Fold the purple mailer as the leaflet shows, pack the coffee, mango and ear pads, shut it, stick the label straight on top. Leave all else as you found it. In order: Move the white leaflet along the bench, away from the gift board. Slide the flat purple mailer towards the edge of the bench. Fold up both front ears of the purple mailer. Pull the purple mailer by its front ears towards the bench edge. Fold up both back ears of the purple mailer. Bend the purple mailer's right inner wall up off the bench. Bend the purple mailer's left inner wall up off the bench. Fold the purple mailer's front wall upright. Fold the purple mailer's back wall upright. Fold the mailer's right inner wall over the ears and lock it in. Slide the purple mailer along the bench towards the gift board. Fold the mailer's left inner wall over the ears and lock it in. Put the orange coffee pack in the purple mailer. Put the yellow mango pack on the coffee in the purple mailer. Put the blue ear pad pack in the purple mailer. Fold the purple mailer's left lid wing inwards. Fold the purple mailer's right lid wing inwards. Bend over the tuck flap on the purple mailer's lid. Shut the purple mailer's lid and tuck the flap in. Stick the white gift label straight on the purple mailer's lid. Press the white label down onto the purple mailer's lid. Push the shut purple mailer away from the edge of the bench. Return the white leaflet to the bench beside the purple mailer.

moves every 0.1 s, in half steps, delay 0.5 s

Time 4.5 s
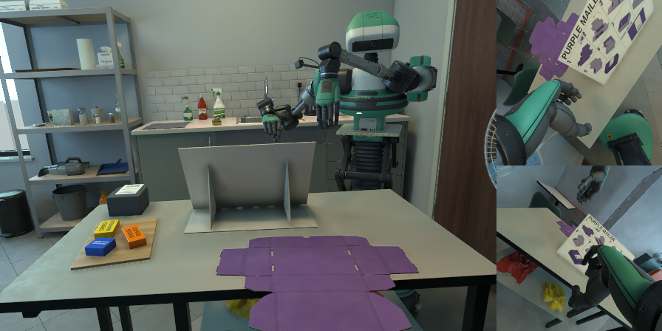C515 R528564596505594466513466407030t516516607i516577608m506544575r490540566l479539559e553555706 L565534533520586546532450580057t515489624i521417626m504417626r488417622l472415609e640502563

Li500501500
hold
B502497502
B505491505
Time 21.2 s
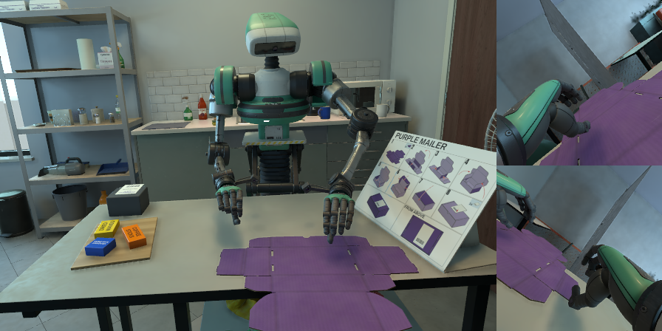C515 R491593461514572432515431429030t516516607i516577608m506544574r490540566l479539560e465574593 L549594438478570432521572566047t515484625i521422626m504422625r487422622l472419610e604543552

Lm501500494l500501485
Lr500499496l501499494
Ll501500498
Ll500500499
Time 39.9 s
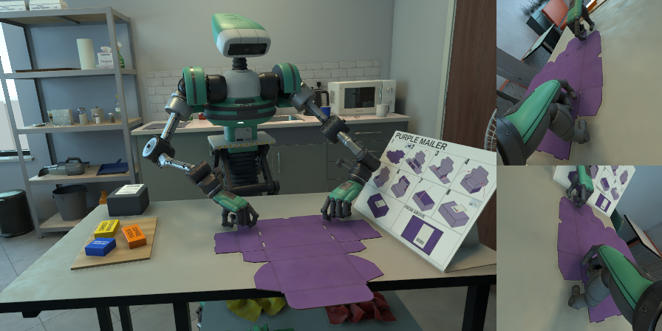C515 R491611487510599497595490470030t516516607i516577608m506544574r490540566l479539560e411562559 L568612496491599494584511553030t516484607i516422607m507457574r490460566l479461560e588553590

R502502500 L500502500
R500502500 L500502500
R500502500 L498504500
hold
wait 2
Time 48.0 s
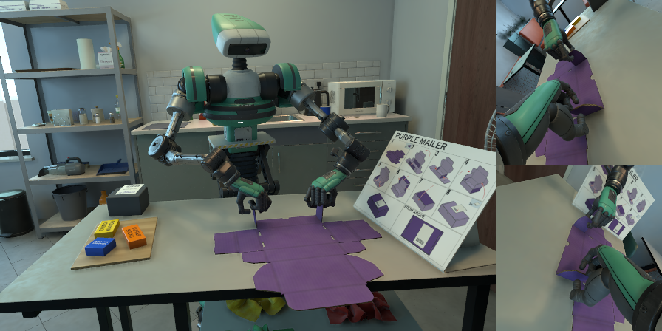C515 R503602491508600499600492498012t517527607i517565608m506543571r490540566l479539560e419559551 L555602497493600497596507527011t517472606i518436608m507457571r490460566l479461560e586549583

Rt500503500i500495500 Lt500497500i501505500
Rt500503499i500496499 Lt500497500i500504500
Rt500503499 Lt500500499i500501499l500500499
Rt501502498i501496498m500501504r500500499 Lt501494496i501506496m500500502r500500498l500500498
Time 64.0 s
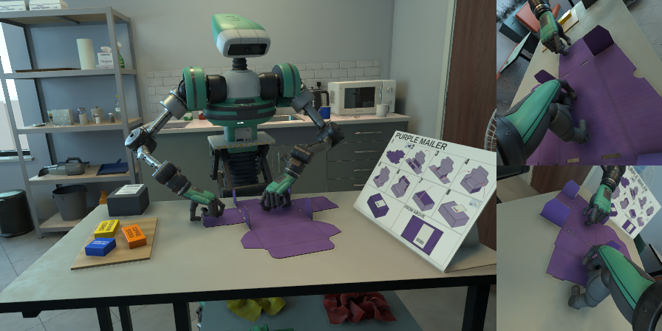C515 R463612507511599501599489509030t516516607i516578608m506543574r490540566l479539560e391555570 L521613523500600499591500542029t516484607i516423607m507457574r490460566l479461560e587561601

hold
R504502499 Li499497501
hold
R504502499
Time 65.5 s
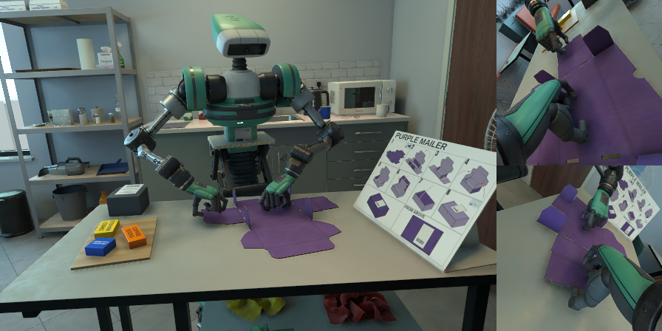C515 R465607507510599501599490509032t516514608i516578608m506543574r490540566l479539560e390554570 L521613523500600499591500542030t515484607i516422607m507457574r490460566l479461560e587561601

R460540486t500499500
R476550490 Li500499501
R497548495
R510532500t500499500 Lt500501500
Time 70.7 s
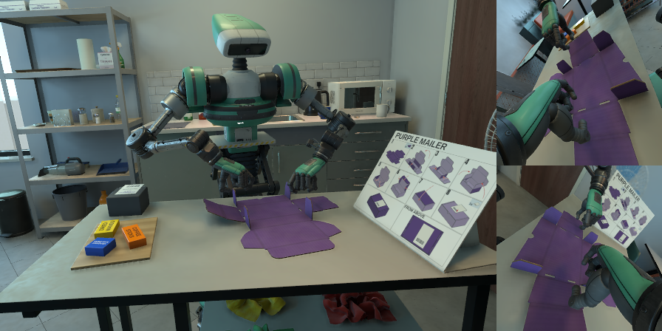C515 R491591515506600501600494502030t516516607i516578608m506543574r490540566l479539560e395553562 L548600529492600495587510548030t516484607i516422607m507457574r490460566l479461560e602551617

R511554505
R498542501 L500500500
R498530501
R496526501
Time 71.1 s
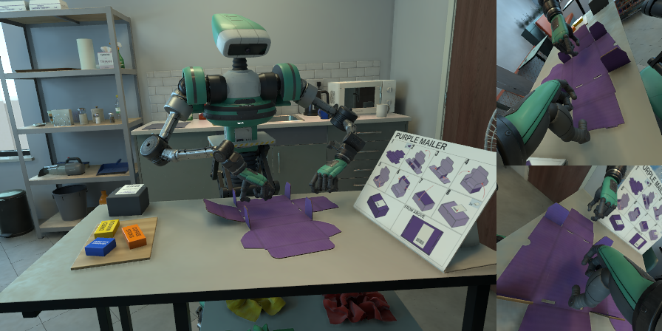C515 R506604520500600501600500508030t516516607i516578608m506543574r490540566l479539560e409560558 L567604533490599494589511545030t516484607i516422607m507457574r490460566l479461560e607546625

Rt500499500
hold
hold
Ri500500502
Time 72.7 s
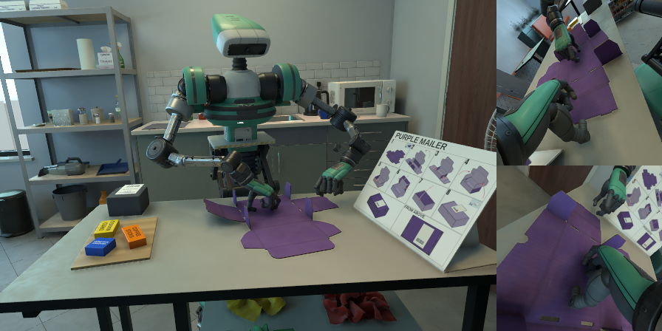C515 R510612521500600499600500508029t516516607i516577607m506543574r490540566l479539560e414564559 L570606534490599495590511542030t516484607i516422607m507457574r490460566l479461560e607546624

L491526496
L489514493
Ri499504502 L489506493
hold
Ri499505502 L497504497
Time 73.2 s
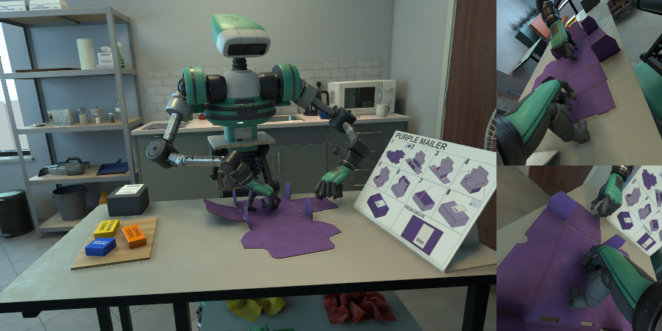C515 R510612521500600499600500508030t516516607i516577607m506543574r490540566l479539560e414564559 L570611534491599496590510541030t516484607i516422607m507457574r490460566l479461560e605548623

hold
hold
Ri499505503 L495492497
Rt501499500 L493480496
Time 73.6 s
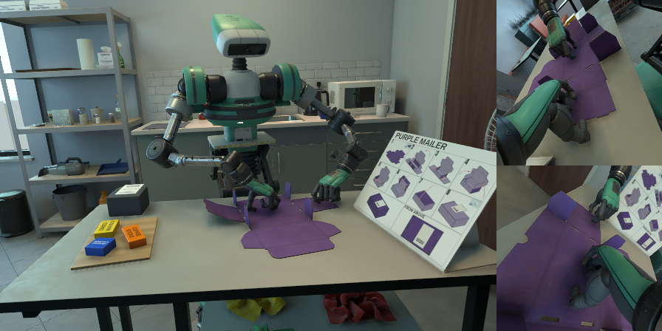C515 R510612521500600499600500508030t516516607i516577607m506543574r490540566l479539560e414564559 L568612534491600496590510542030t516484607i516422607m507457574r490460566l479461560e604550622

Ri499506503 L487466495t500499499
L483460494
Rt500499500 L475460492
L474464490t501497498
L491480496t501496498
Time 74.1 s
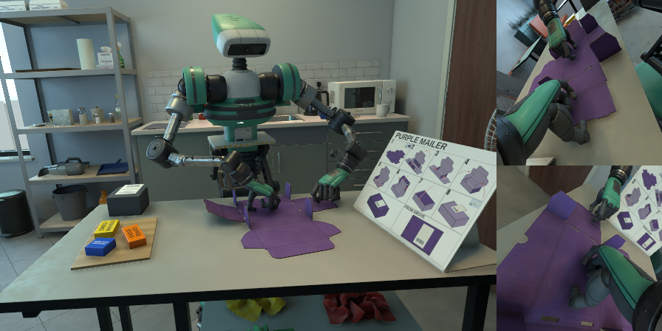C515 R510612520500600499600500508029t516516607i516577607m506543574r490540566l479539560e414564559 L567611533491600496590510542031t516485608i516422607m507457574r490460566l479461560e604550622

Ri498507503 L512500501
L532522505
L541540508t500501500
L528550505t500502501
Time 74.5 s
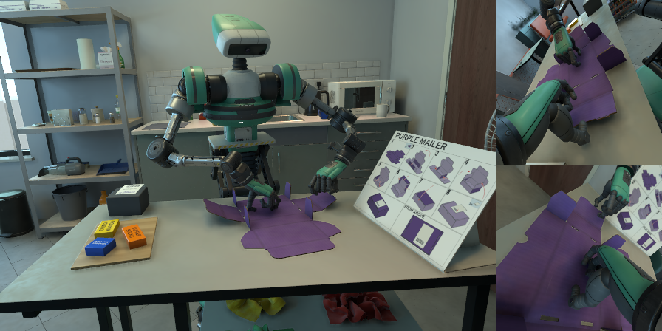C515 R510612520500600499600500508029t516516607i516577607m506543574r490540566l479539560e414564559 L564603533491600496590510542032t515486608i516422607m507457574r490460566l479461560e606548622

L505548497
L491532494
L487514493
Ri498507503 L491502494499500504500
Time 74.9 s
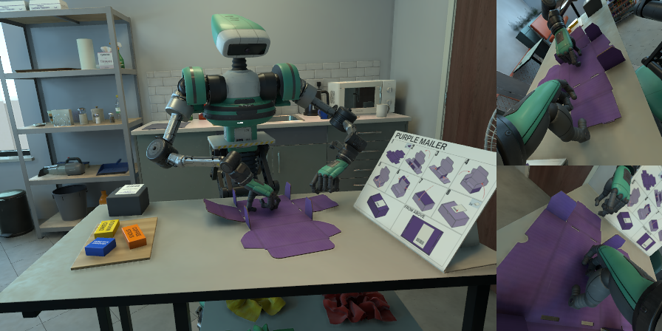C515 R510612521501600500600499508029t516516607i516578607m506543574r490540566l479539560e414564559 L568604534491599496590510542028t516482606i516422607m507457574r490460566l479461560e606547623

L493496496495500511500
L497490497491500520500
Rt500498501 L500482498487500530500e498504516
Rt501498501 L502480499486500534500
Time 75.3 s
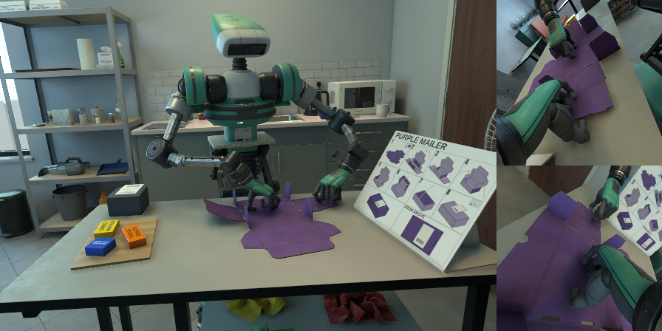C515 R510612521501600500600499508029t516516607i516578607m506543574r490540566l479539560e414564559 L568612534491599496590510542030t516484607i516422607m507457574r490460566l479461560e604550623

L504480499485500536500t500499499
Rt501497501 L506482499485500536500
Ri498508504 L506482499485500536500
L504482499485500536500
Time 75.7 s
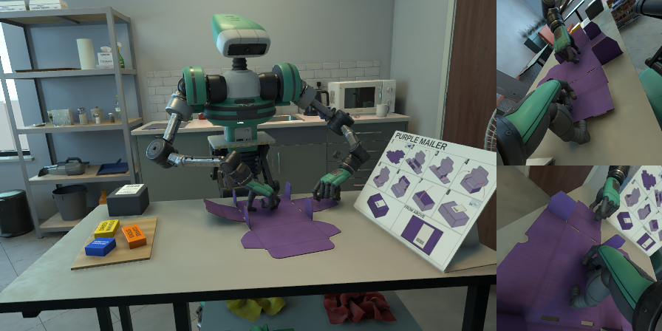C515 R510612521501600500600500508029t516516607i516578607m506543574r490540566l479539560e414564559 L567611534480598491589522541030t516485607i516422607m507457574r490460566l479461560e603551624

L502482499486500534500
L500480498486500534500
L495478497487500530500
L485480492
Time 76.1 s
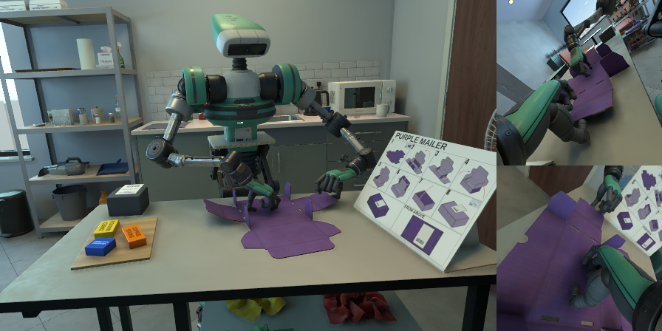C515 R510612520500600499600500508029t516516607i516578607m506543574r490540566l479539560e414564559 L567605534456587480579549537029t516484607i516422607m507457574r490460566l479461560e601554627

Ri498509503 L476480490502500499500
L470476489508500483500t500501500e522478509
L466472488513500472500
L464470487516500467500
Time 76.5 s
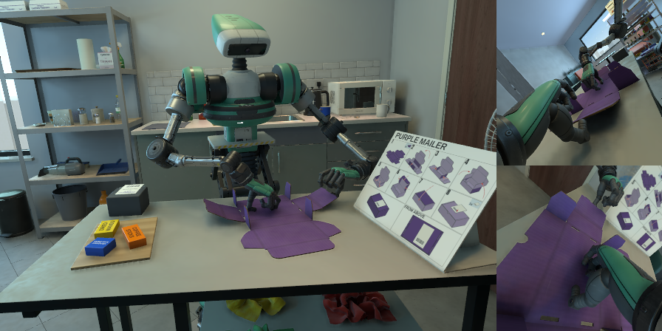C515 R510612520501600500600499508030t516516607i516577607m506543574r490540566l479539560e414564559 L566600533435570471564571530029t516484607i516422607m507457574r490460566l479461560e596559627

L462472487516500467500
Ri498509503 L461472484514500466500
L459474484514500466500
L458480486516500469500
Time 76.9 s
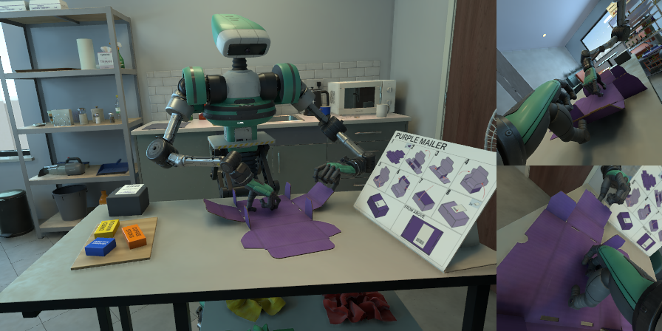C515 R510612520501600500600500508030t516516607i516578607m506543574r490540566l479539560e414564559 L561595532439574472567567531030t516484607i516422607m507457574r490460566l479461560e597558628

Rt500498500 L464486487513500472500
Ri498509503 L481492491508500485500
L501498496
Ri498509503 L528504503496498507500
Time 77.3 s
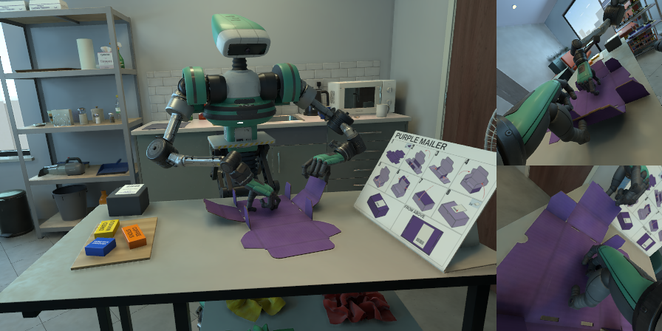C515 R510612520501600499600500508030t516516607i516578607m506543574r490540566l479539560e414564559 L553589530460590482582544537030t516485607i516422607m507457574r490460566l479461560e604550627

L550508508495498513500t500499499
L565510513495500513500
L572506515496500509500
L574498516e515476524
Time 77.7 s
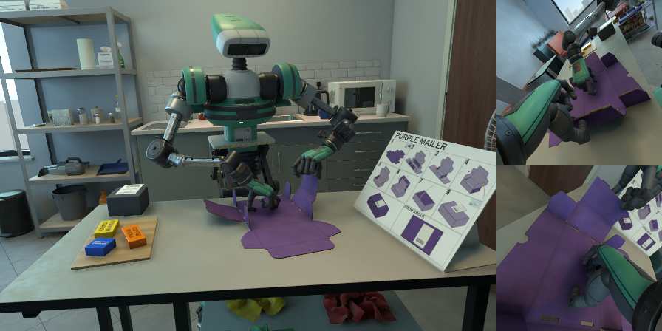C515 R510612520501600500600499508030t516516607i516578607m506543574r490540566l479539560e414564559 L548587529475596489588527540030t516484607i516422607m507457574r490460566l479461560e606547620

L569494512t500501500e515474516
L544496506
hold
hold
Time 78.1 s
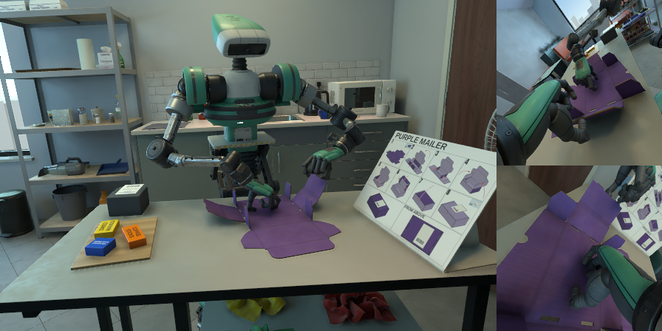C515 R510612520501600500600499508030t516516607i516578607m506543574r490540566l479539560e414564559 L558588531467593485585536539029t516483607i516422607m507457574r490460566l479461560e607546625

L501502496
hold
Rt500497501
R496520501 L499500496
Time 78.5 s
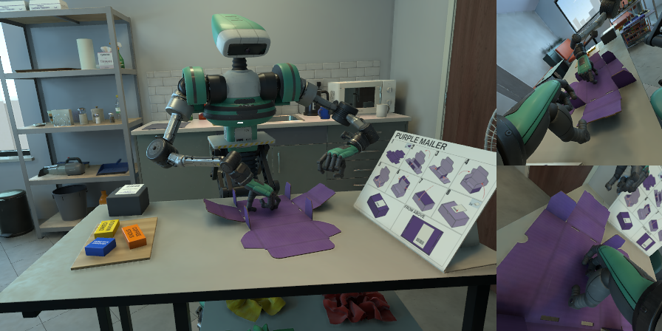C515 R510612520501600500600499508030t516516607i516578607m506543574r490540566l479539560e414564559 L570586534467593484584537539029t516484607i516422607m507457574r490460566l479461560e610541629

R498490501 L485494492
R498452500 L469488491502498499500
R497424497t501500500i499502501 L455486489503498495500
R484420496500502498500t500502499i501494498 L445490489504500491500
R465436494501504494500i501492497 L430500485505500487500
R447452491502506492500i501494498 L416510480508502483500
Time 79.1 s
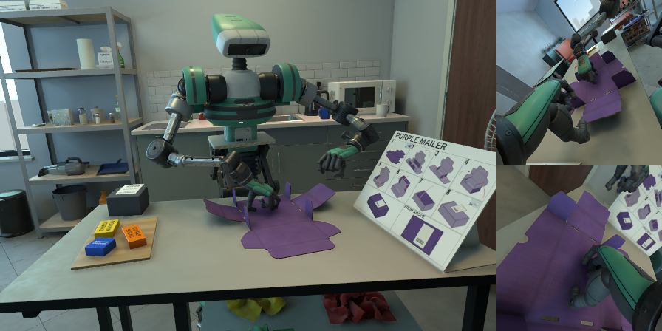C515 R510612521500600500600500508031t516516607i516579608m506543574r490540566l479539560e414564559 L569586534467593485584537539030t516484607i516422607m507457574r490460566l479461560e610541629

R441462496500508492500 L411514477509502481500
R443468507500506492500 L411516477509502480500
R447480533502500492500 L413522477507500481500
R453492559502494492500 L415526476506500485500
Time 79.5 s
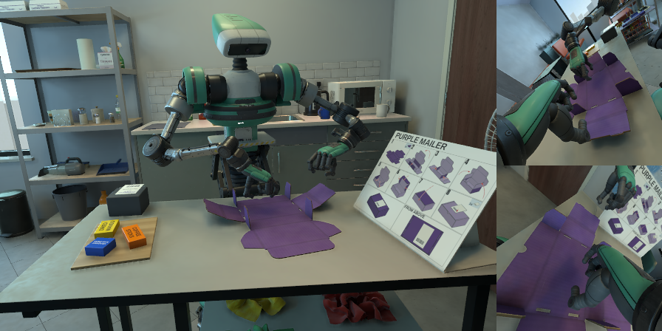C515 R508597520501600500600499507033t516515607i515582609m506543574r490540566l479539560e412561556 L559584531472595487586531541030t516484607i516422607m507457574r490460566l479461560e609542626

R455498569502490492500 L417528476506500485500
R458500566502492492500 L423524478506500485500
R474500541501496494500 L452514486
L482506496
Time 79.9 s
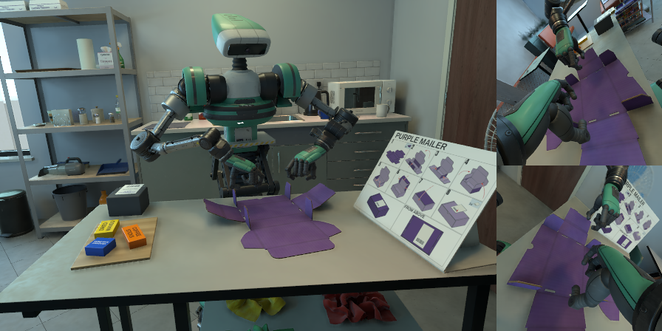C515 R495589520507600500600493503030t516516607i516578608m506543574r490540566l479539560e400556560 L541588526485599495590516541030t516484607i516422607m507457574r490460566l479461560e605548614

hold
hold
L502498500500500500500
hold
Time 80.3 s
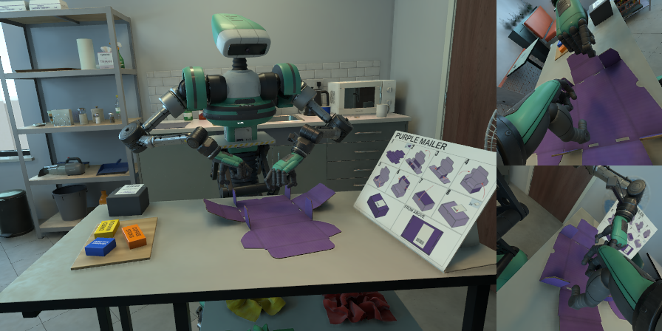C515 R486589534513599501599487508030t516516607i516578608m506543574r490540566l479539560e385549570 L524594521496600499591504542030t516484607i516422607m507457574r490460566l479461560e595553600

R500500502
R499500504
hold
hold
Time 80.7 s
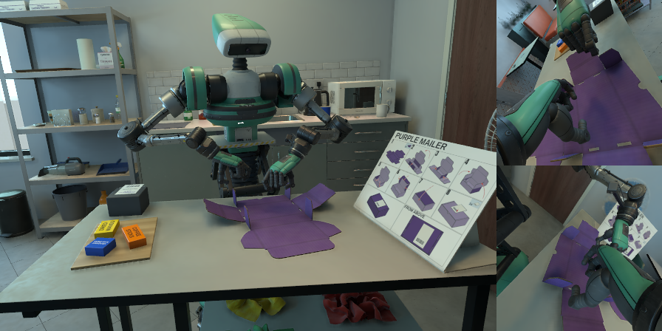C515 R486589534514599502599486508030t516516607i516578608m506543574r490540566l479539560e384547572 L524594521496600499591504542030t516484607i516422607m507457574r490460566l479461560e593554599

hold
Rt500500501i500501502m500500501
Rt501496508i500507510m499501512r500500503l500499501
Rt503487515i502517516m498512532r499501525l501497513
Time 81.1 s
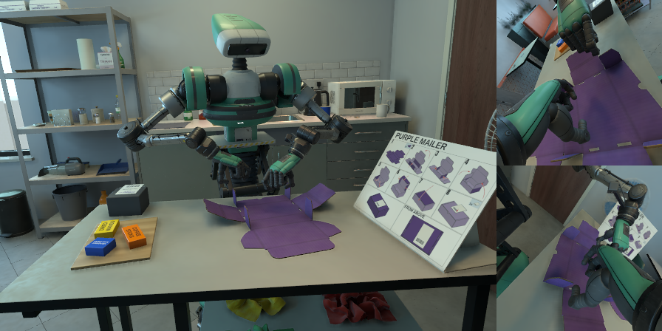C515 R486589535514599502599486508030t516516607i516578608m506543574r490540566l479539560e384547572 L524594521496600499591504542030t516484607i516422607m507457574r490460566l479461560e593554599

Rt498478514i504521513m498540546r496527550l499509538
Rt498478508i505515506m499558536r496555549l493542546
Rt499487502m500541517r499558527l491562527
Rt500495499i502504499m500522501r501533506l495549504
Rt500498499m500511499r501516498l499526493
Rr500509498l501510496
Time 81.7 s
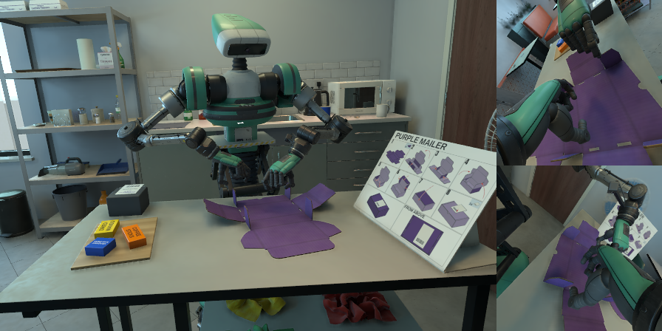C515 R486589535514599502599486508041t517511616i516588619m505545590r490539574l479537564e383547572 L524594521496600499591504542030t516484607i516422607m507457574r490460566l479461560e593554599

Rm500504500l500505498
hold
Rl500501499
hold
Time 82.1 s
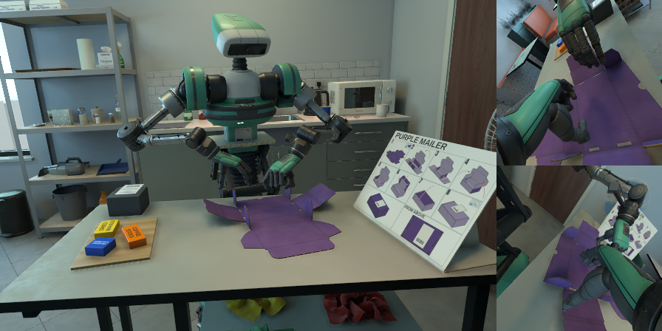C515 R486589535514599502599486508096t516489624i521604625m504599626r487598624l471594607e383547572 L524594521496600499591504542030t516484607i516422607m507457574r490460566l479461560e593554599

hold
hold
hold
hold
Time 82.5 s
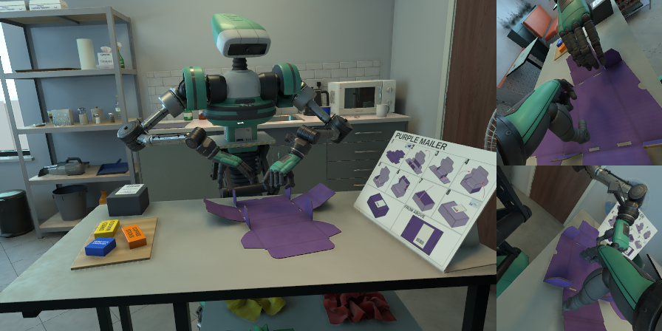C515 R486589535514599502599486508096t515488623i521606624m504606626r487606622l472604602e383547572 L524594521496600499591504542030t516484607i516422607m507457574r490460566l479461560e593554599

hold
hold
hold
L500500500
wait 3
R500502498489494502500t500503501i500497501m500497499r500497500l499501500 L491520496500500498500
R501506496479490503500t500505502i500495502m500497500l499499501 L481540491501500496500
R501510494475490502500m500496500r500496500 L478548489501500494500
R501510494475490502500t500505501i500496500m500497500 L480544489501500494500
R501510496475490502500i500497500m499500500r500496500l500498501 L487528495
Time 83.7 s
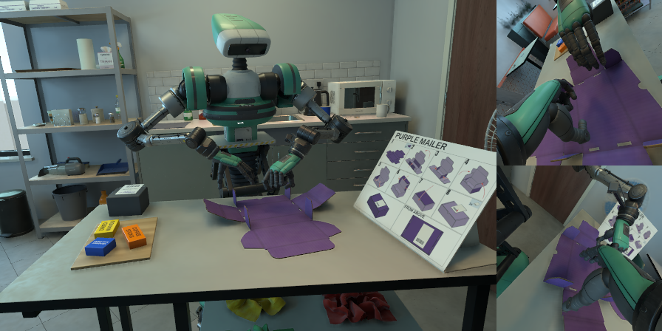C515 R486589535514599502599486508096t515488623i521606624m504606626r487606622l473601604e383547572 L524594521496600499591504542030t516484607i516422607m507457574r490460566l479461560e593554599

R501510496475490502500t500508501i500498500m500498500r500495500l501497501
R501510496475492502500t499501500i500499500m500497500r500498500l500498501 L500500500
R501510496475492502500t500503500i500496500m500495500r500495500l500497501
R501510496475490502500m500495500r500495500
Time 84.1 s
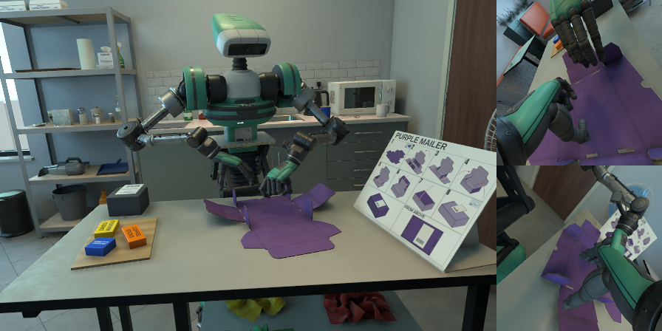C515 R486590534512599490598489515096t515492624i521602626m504603625r488603622l472601604e383547572 L521601520499600500591501542030t516484607i516422607m507457574r490460566l479461560e590556597

R501510494475490502500t500502499i500496499m500495500r500495500l500497501
R499510494475490502500t500502499i500496500m500495500r500496500
R499510494475490502500t500503500i500495500m500495500r500495500l499499500
R501510496475490502500t500505500i500495500m500495500r500495500
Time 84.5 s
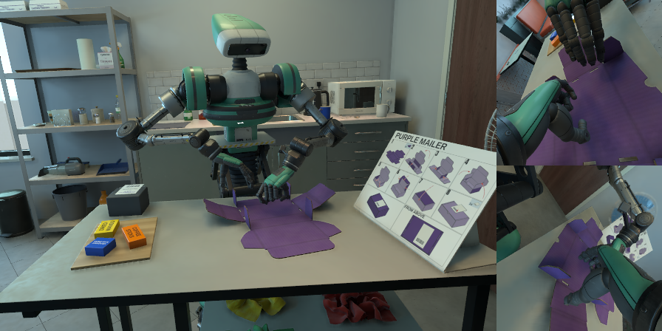C515 R486592532512595472597495523086t515498625i521598626m504600625r488598622l473596607e382546573 L519605519500600500591500542030t516484607i516422607m507457574r490460566l479461560e588557596

R501510496475490500500t500505500i500495500m500495500r500495500l499499500
R499512504478494499500t500504500i500495500m500495500r500496500
R495516513482496500500t500505500i500495500m500495500r500495500l500500499
R493516519486498499500t500505500i500495500m500495500l500501499
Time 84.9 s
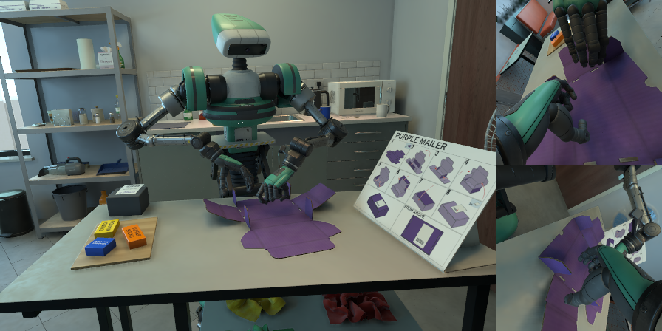C515 R486594530513589456595501530078t515500624i521593625m504594625r488592622l473589609e381546575 L519605519500600500591500542030t516484607i516422607m507457574r490460566l479461560e588557596

R494516523488498497500t500505500i500495500m500495500r500495500l499502498
R494516525488500497500t500505500i500496500m500495500l499503498
R494516525486500497500t500504500i500495500m500495500r500495500l499507498
R494516523486500497500t500504500m500495500r500496500
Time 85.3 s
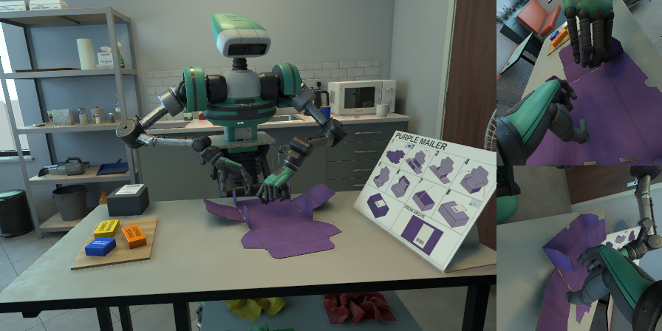C515 R486596529516579441593508536066t515506624i521586625m504587625r488586622l473584611e380546578 L519605519500600500591500542030t516484607i516422607m507457574r490460566l479461560e588557596

R494514523488500497500t500504500i500495500m500495500r500495500
R495512521490500498500t500504500m500496500
R496510518492500498500t500504500
R498506510i500498500l500499500
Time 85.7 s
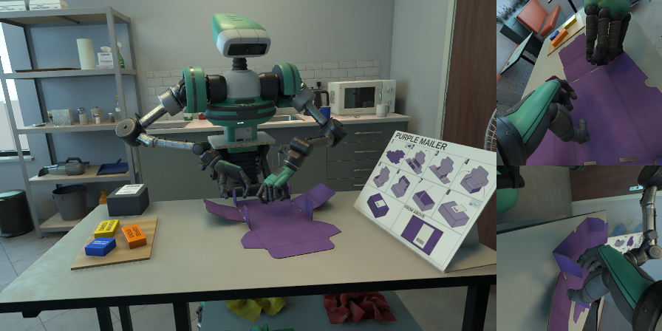C515 R485600533518573434593510536054t515512624i521580625m504581625r488581622l473584610e378545583 L519605519500600500591500542030t516484607i516422607m507457574r490460566l479461560e588557596

R499502504498500500500t500509498i500494499m500497499
R500500500t500501500i501500500m500499500l500497500
Rt500503500i500498500m500499500r500497500l500492500
Rt500509499i500495500m500497500l500488500
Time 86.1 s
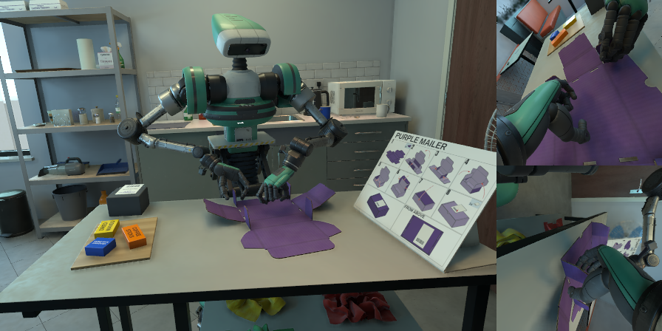C515 R484602538519566427593511535043t515516624i521574625m504575625r488575622l472591609e377545591 L519605519500600500591500542030t516484607i516422607m507457574r490460566l479461560e588557596

Rt500499500i499500500m500501500l500497500
Rt500506499i500497499m500497500l500496500
Rt500499501i500500501r500497500l500496500
Ri500499500m500499500l500491500
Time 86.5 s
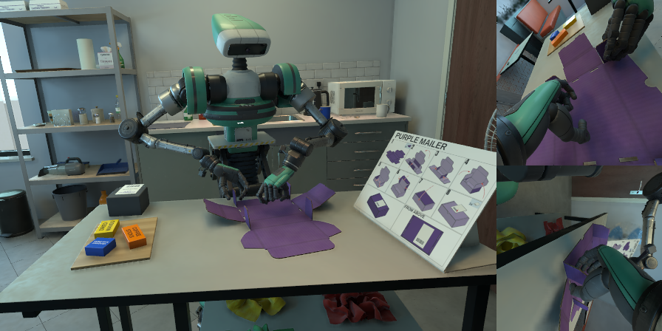C515 R484603539520564426593511534034t516523624i521570625m504572625r488575622l472589609e376545593 L519605519500600500591500542030t516484607i516422607m507457574r490460566l479461560e588557596

Rt500508498i500494499m500498499
Rt500501500i500498500m500499500
Rt500506499i500496500m500498500r500497500l500496500
Rt500498502i500501501m500497501
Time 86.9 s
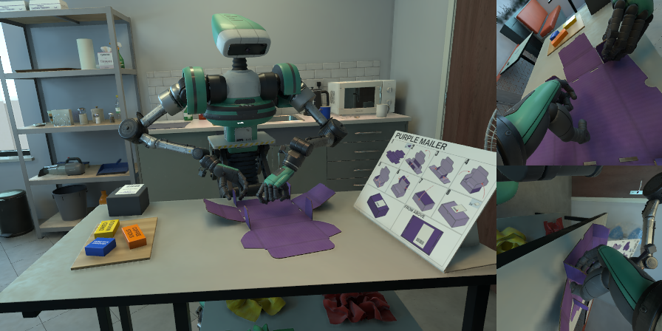C515 R484603539520564426593511534030t515525624i521569625m504572625r488572622l472580609e376545593 L519605519500600500591500542030t516484607i516422607m507457574r490460566l479461560e588557596

Rt500503499i500498499m500499500
Rt501511497i500494498m500497499
Rt499500500i500498500m500497500r500498500l501497500
Rt500497501i500502501m500500501r500497500
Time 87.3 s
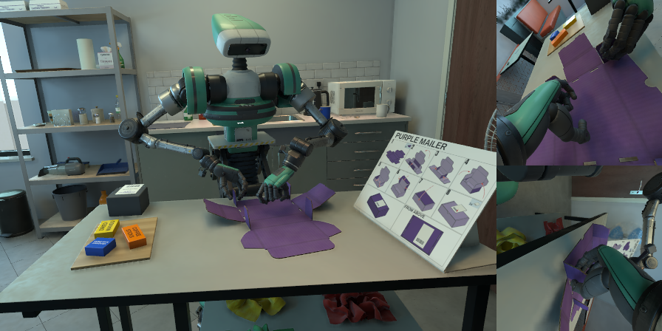C515 R484603539520564426593511534021t515531623i521564625m504569624r488569622l472571609e376545593 L519605519500600500591500542030t516484607i516422607m507457574r490460566l479461560e588557596

Rt500504499i500499500m500498500
Rt502515495i500492497m500496498l500499500
Rt500497501i500500501m500498500r500498500l500498500
Rt499493502i500504501m500501500r500497500l500497500
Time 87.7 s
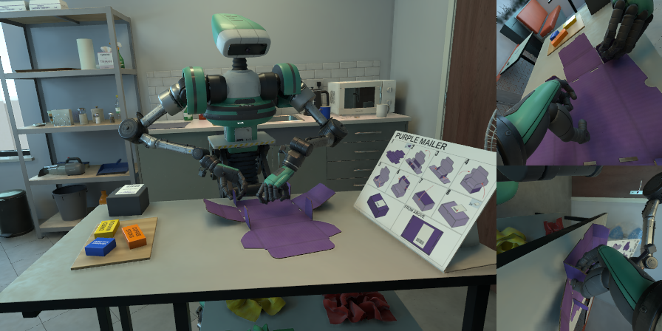C515 R484603539520564426593511534015t516534623i521562624m504566625r488566622l472568609e376545593 L519605519500600500591500542030t516484607i516422607m507457574r490460566l479461560e588557596

Rt500503499i500498499m500499500r500496500l500496500
Rt502519493i499490496m500495498r500499500l500499500
Rt500497502i500501501m500499501
Rt499493502i500504501m500502501r500499500l500499500
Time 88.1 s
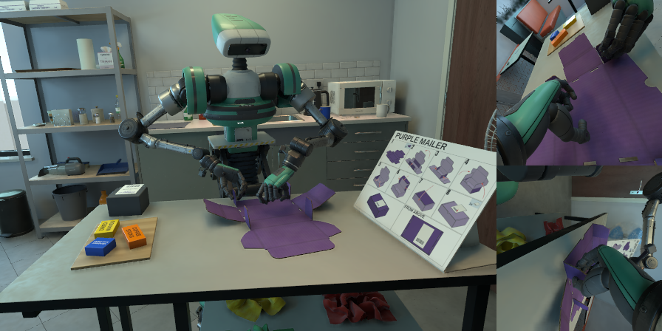C515 R484603539520564426593511534006t516540622i521559624m504563624r488563621l473565609e376545593 L519605519500600500591500542030t516484607i516422607m507457574r490460566l479461560e588557596

Rt500502499i500497499m500501500
Rt502518493i500490497m500495498r499500500l500501500
Rt502517494i500491498r500501500l500501500
Rt501510496r500497500l500497500
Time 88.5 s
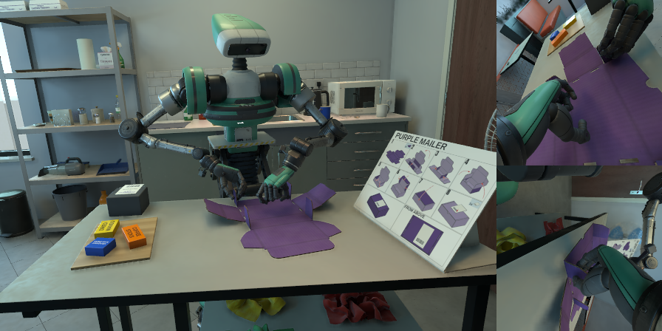C515 R484603539520564426593511534002t516542621i521558623m504561624r488560622l473562609e376545593 L519605519500600500591500542030t516484607i516422607m507457574r490460566l479461560e588557596

Rt500505498i499494498m500498500
Rt500503499i499496498r500496500l500496500
Rt500501500i500498499m500500501r500499499
Rt500500501i500499500
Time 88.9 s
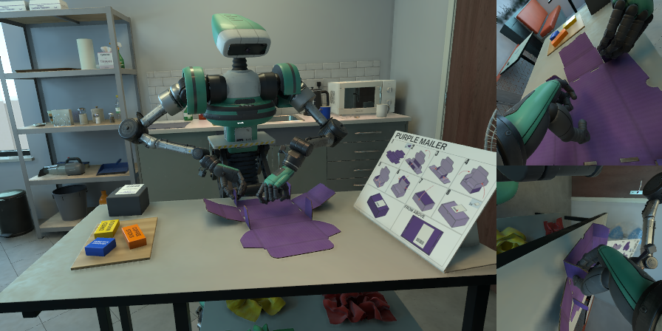C515 R484603539520564426593511534001t516543621i521558624m504560624r488559622l473561609e376545593 L519605519500600500591500542030t516484607i516422607m507457574r490460566l479461560e588557596

Rt500501500i500499500m500501500r500501500l500501500 L500498500
Ri500499500m500499499r500500501
hold
Rt500494502i500503501m500499501l500501500
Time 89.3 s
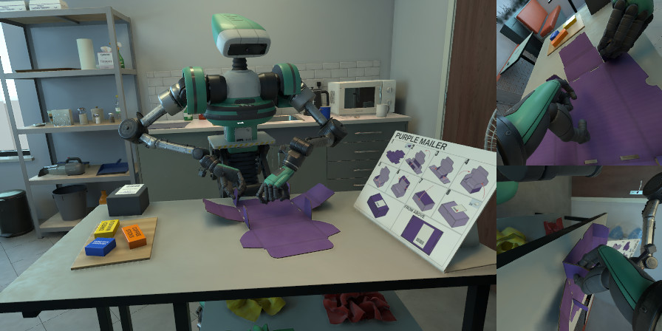C515 R484603539520564426593511534000t516543621i520557624m504558624r487557622l472558609e376545593 L519605519500600500591500542030t516484607i516422607m507457574r490460566l479461560e588557596

Rt500498501i500501500m500501501r500498500l500499500
Rt501506498i500496499m500499500r500500499l501500500
R502500500500500498500t501514495i500492498m500497499l500501500
Rt501515494i500492497m500497498r500498500l500498500
Rt503524488i499486494m500494497 L502498500
